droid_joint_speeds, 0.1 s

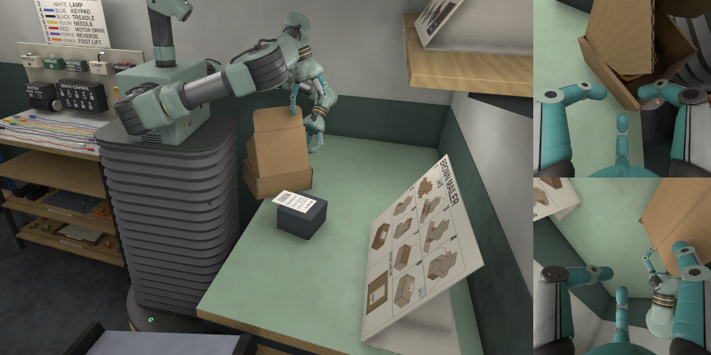R joints 111 0 -81 87 -134 123 105, 495 88 306, 36 0 -93, -46 87 -18, 68, tips 0 -22 133, 71 41 146, -19 11 133. L joints 78 52 -85 95 -80 87 -143, 445 171 95, -28 -64 -72, -80 -26 54, 47, tips 0 32 133, 27 -15 132, -28 -16 132. Torso joints 316. Base. Camera 571 -1003 645, -19 85 -49, 98 22 1

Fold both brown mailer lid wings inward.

[0.00, 0.00, 0.00, 0.00, 0.00, 0.00, 0.00, 0.52, 0.000, 0.000, 0.000, 0.000, 0.000, 0.000, 0.000, 0.000, 0.000, -0.02, -0.01, 0.01, 0.01, -0.01, -0.03, 0.03, 0.66, 0.000, 0.000, 0.000, 0.000, 0.000, 0.000, 0.000, 0.000, 0.000, 0.000, 0.000, 0.000, 0.00]
